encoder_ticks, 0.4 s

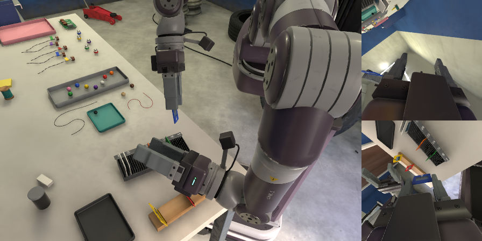R joints -60 39 19 76 45 38 15, 247 322 173, -24 45 -86, 12 -87 -48, 50. L joints 97 64 16 106 -103 -98 136, 242 481 176, 98 -9 17, -3 80 60, 72. Torso joints 777. Camera 85 765 559, 23 -69 -69, -94 -33 2
1370,2493,2263,2909,2556,2479,2222,50,3150,2776,2228,3256,878,928,3596,72,777

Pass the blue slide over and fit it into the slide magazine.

1279,2559,2215,2873,2227,2489,2324,44,3139,2764,2230,3268,986,916,3594,72,777
